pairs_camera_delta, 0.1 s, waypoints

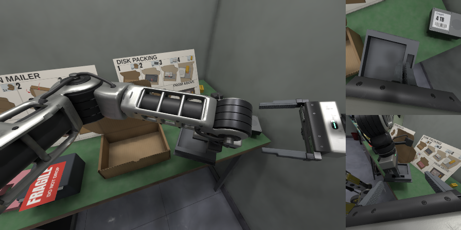R 237 30 319, -87 1 50, 20 -91 36, 110. L 119 82 410, 9 36 93, 96 21 -18, 6. Base. Camera 462, 0 -74 -68

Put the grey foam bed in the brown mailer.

R: position x=+0 y=+1 z=-1 | L: position x=-66 y=-6 z=+0 rotation rx=+2.0 ry=-12.1 rz=-12.1 grip=-1 | base forward=+0 left=+0 turn_left=+0.0
